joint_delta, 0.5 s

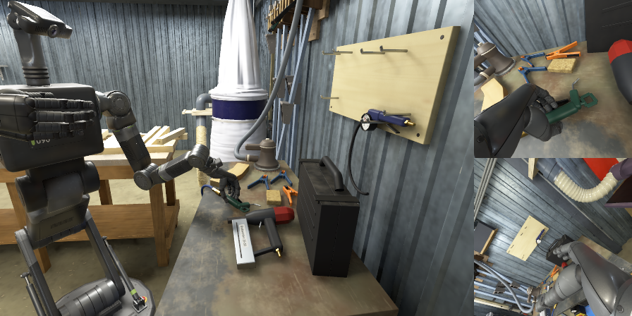R joints 57 39 -24 107 -81 56 -106, 466 -70 460, -26 97 -3, 96 25 -14, 96, tips 15 -12 123, 21 106 124, 4 106 125, -13 107 122, -28 104 102. L joints 10 12 17 109 -17 -91 62, 427 454 26, 24 -5 -97, -20 -98 0, 30, tips 15 -24 124, 21 -69 126, 4 -69 125, -12 -70 122, -28 -72 109. Torso joints 309. Camera 1043 -242 522, -61 72 -33, 76 64 0

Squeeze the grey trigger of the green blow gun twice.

L496503499497503504505494t500496500i500504499m500500500r500505500l500505500
